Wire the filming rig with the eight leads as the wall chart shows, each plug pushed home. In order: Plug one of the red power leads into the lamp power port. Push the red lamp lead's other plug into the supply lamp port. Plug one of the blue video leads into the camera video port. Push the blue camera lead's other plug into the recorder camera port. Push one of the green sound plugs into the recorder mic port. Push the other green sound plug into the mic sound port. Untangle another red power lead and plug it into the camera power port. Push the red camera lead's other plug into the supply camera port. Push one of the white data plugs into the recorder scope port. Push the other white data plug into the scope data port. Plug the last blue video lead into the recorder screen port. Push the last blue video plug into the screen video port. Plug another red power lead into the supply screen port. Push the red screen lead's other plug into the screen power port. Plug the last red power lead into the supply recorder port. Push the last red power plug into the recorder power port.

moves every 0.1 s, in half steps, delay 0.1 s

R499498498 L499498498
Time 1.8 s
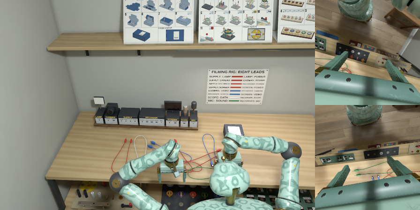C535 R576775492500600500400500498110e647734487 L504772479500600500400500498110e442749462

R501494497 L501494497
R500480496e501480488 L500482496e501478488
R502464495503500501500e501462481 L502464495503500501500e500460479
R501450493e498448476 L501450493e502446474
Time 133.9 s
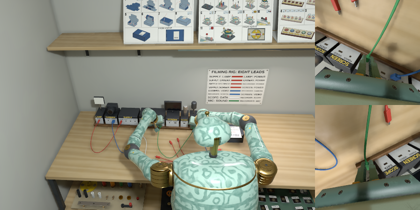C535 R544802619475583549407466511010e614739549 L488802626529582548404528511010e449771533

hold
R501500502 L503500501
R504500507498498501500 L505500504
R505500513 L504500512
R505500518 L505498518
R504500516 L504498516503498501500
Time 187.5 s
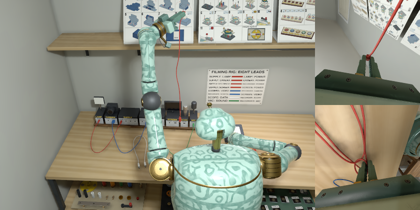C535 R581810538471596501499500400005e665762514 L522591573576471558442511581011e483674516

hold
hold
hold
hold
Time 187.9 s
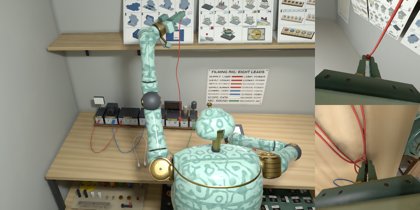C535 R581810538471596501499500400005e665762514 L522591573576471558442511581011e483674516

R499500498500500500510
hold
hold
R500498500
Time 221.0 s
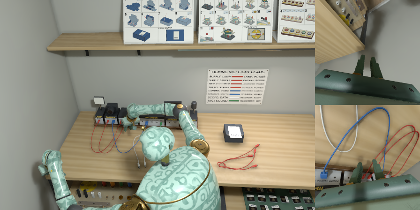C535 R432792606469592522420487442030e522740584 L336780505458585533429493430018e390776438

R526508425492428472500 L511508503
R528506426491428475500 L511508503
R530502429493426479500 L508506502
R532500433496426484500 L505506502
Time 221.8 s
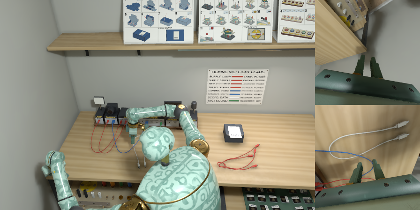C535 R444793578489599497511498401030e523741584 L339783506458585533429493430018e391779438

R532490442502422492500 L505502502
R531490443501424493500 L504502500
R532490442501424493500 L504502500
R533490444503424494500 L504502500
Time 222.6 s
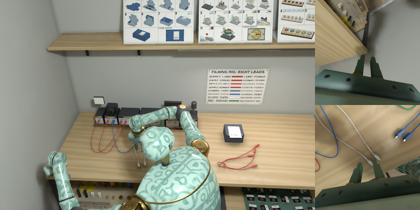C535 R458791554500600499594499466030e524741585 L340785507458585533429493430018e391780437

R527532449504430500500 L508506502
R524552455504440500500 L508508502
R518558470502458499500 L508506502
R510548485500478500500 L506504503
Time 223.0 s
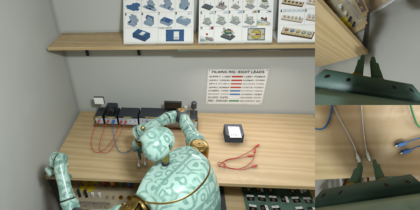C535 R463799545500600503599499514030e523748585 L342786508458585534429493430018e392781437

R503530494
R502512499 L502500499
hold
hold
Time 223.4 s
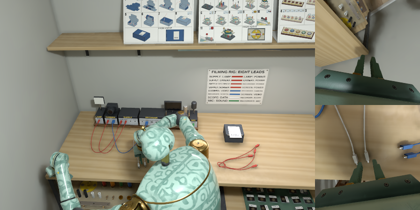C535 R464805544500600503598500519030e523754585 L342787508458585534429493430018e392782437

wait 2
R501508497
R502520495502500499500
R503534494
R503542494
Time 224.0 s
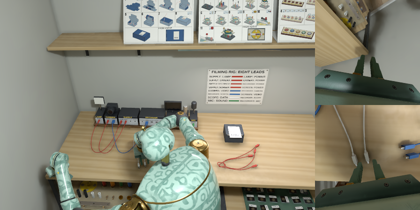C535 R464808543500600503598499519030e523755584 L342787508458585534429493430018e392782437

R503536496
R502524499
hold
R500502500
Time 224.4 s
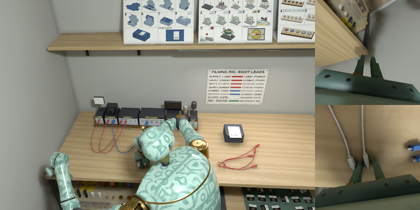C535 R464815543500600503598499519030e523760584 L342787508458585534429493430018e392782437

hold
R500498500501500502470
hold
R502500499
hold
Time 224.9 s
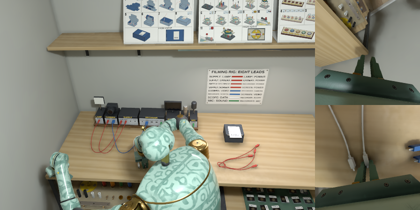C535 R464815543500600504598500519010e523760584 L342787508458585534429493430018e392782437

hold
hold
R501480497 L508498502502500495532
R498456496496504502500 L516498505502498487500
R493416495489512508500 L526498506506498481500
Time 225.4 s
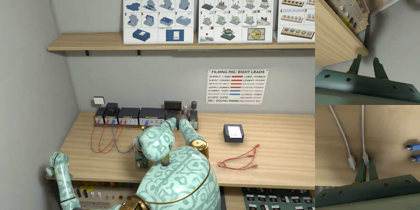C535 R464812542499600504598500519010e523759584 L343787508461585534429495430049e392782437

R488382495482522517500 L532498508506498477500
R483364493477528524500 L532496508506498477500
R479362491475532529500 L530496509506500477500
R476360493475534534500 L527498508505500479500
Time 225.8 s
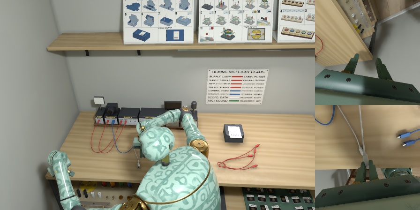C535 R461788541485599491599515502010e528748586 L349787510474589537430509429050e392780439

R476360493476534536500e537464501 L523498506504500482500
R474356494476534540500 L522496507505500484500
R473356496480534543500 L522496507505500484500
R477356499482532543500 L522496507505500484500
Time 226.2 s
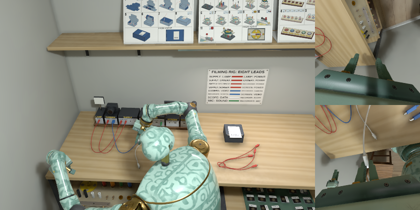C535 R456758540457588482589538474010e536739586 L354787512486590540432521429050e392779440

R482356501483530545500 L522496507505502484500
R486354503483530545500 L522496507504502482500
R489352506483530545500 L524496507506502481500
R495350507483528545500 L526496506506502481500
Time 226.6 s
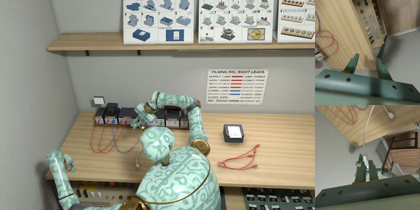C535 R453728540428568485565558451010e541731584 L359786514498590543435532431050e392778440

R501350511483524548500 L529498507507502480500e503506505
R509350513482522551500 L530496509507502478500
R516350517480522552500 L531496511508504477500
R517348518478520553500 L530494509508504477500
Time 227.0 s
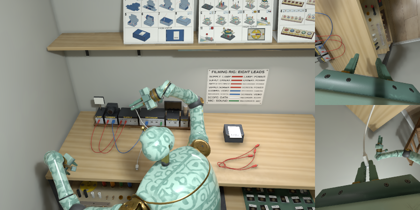C535 R454697542408539492534567434010e544725582 L365786516512587548440544434050e392779441

R518348520479520550500 L529494507508504477500
R515350524479518550500 L529494507509504479500
R512354527480516547500 L529494507507504480500
R511364528481514544500 L527494508508506482500
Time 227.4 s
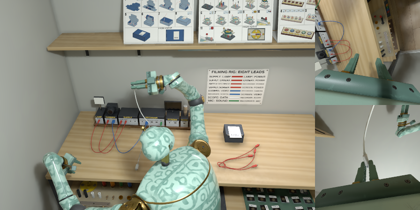C535 R458666547400505501502561421010e545719580 L371785518527581553446558439050e392780441

R508384523482514539500 L522494507508506485500
R505416518487510530500 L516496505505504488500
R504446512492506518500e494488494 L511498503502502492500
R502474508496504509500
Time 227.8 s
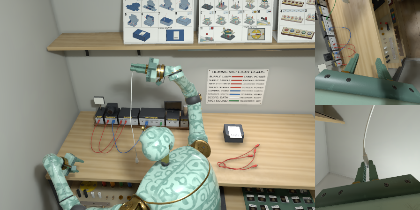C535 R459645551402483509483550415010e540714578 L375784519536575555451566443050e393781441

hold
hold
hold
hold
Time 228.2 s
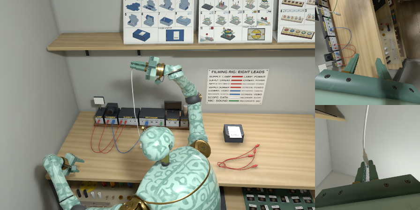C535 R459643552403480511481549415010e540713577 L375784519537575555451566443050e393781441

hold
hold
hold
hold
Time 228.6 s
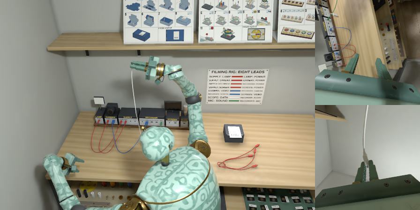C535 R459643552403480511481549415010e540713577 L375784519537575555451566443050e393781441

hold
hold
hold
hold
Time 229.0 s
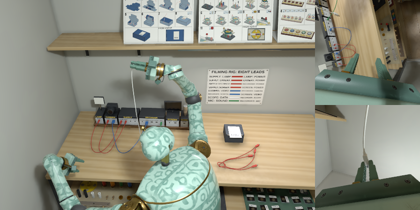C535 R459643552403480511481549415010e540713577 L375784519537575555451566443050e393781441

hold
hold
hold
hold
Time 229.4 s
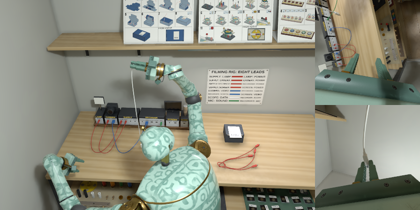C535 R459643552403480511481549415010e540713577 L375784519537575555451566443050e393781441

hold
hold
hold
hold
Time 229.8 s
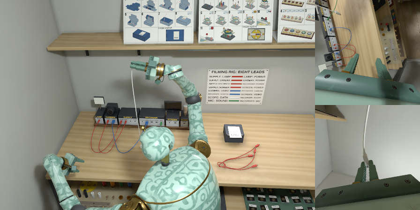C535 R459643552403480511481549415010e540713577 L375784519537575555451566443050e393781441

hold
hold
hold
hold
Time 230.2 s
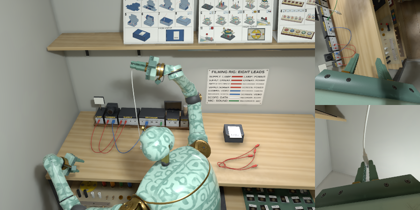C535 R459643552403480511481549415010e540713577 L375784519537575555451566443050e393781441

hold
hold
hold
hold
